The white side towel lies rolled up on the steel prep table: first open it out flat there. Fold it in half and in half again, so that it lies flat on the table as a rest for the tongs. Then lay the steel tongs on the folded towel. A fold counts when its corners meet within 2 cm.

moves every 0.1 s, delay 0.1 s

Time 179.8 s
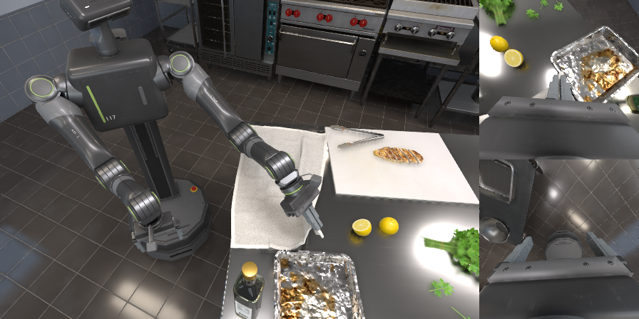C547 R434707348500600500406500465110e387679399 L555680346553570452432500426003e500671436

hold
hold
L499498500
L499498500
hold
hold
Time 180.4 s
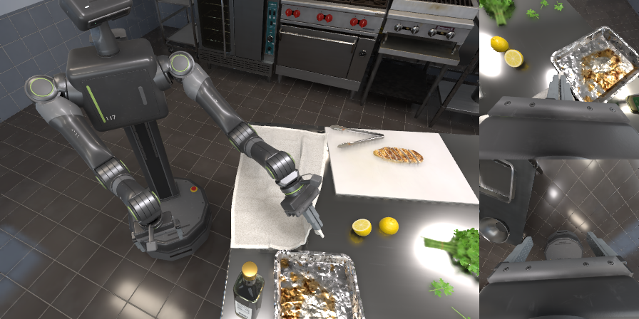C547 R434707348500600500406500465110e387678399 L555680346553570452432500426003e500671435

hold
L485491508500499500500
L471484514500498500500
L465483517499497500500
L465485517500497500500
L464490517501497500500
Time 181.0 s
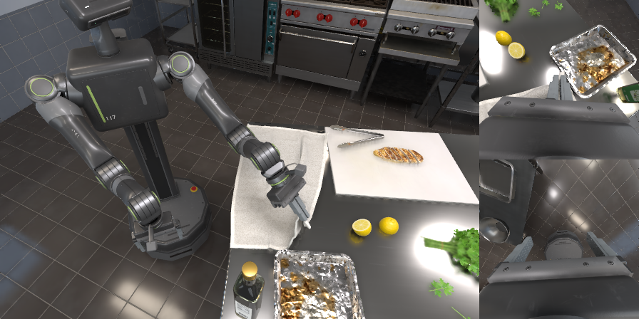C547 R434707348500600500406500465110e387678399 L543674352554569453435500424003e498675437

L463495517501497501500
L463500518501497502500
L463505518502497502500
L464509517502497502500
L466513516502497502500
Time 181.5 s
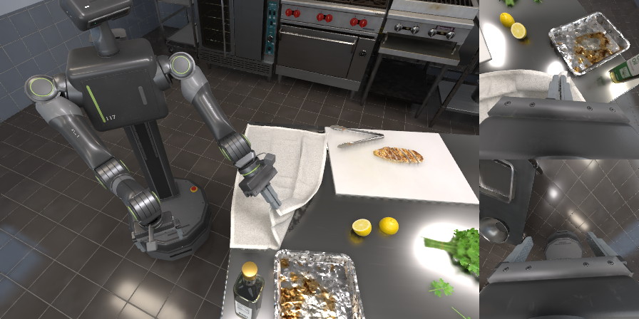C547 R434707348500600500406500465110e388678399 L524674361555572457439500421003e490684437

L468517515502498502500
L471519513502498502500
L482512508
hold
hold
